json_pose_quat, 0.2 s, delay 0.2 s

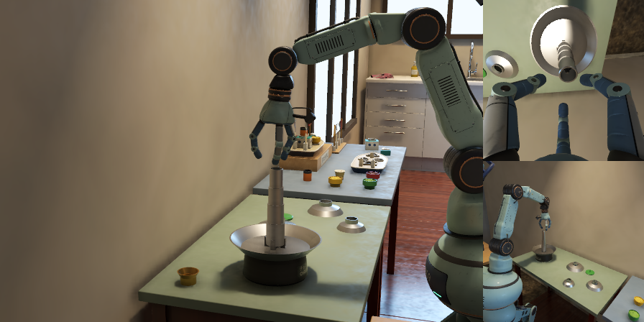R 465 -76 327, 9 -1 -100, 81 58 7, 61, tips 0 -39 147, 33 19 147, -33 19 147. Base. Camera 615 1469 650, -4 -98 -21, -100 4 0
{"arm": {"position": [0.465, -0.076, 0.327], "rotation": [0.044, 0.458, 0.888, 0.017], "gripper": 0.061, "thumb": [0.000, -0.039, 0.147], "index": [0.033, 0.019, 0.147], "middle": [-0.033, 0.019, 0.147]}, "base": [0.000, 0.000, 0.000]}

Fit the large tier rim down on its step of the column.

{"arm": {"position": [0.492, -0.113, 0.342], "rotation": [0.192, 0.462, 0.865, 0.040], "gripper": 0.073, "thumb": [0.000, -0.045, 0.146], "index": [0.039, 0.023, 0.147], "middle": [-0.039, 0.023, 0.147]}}
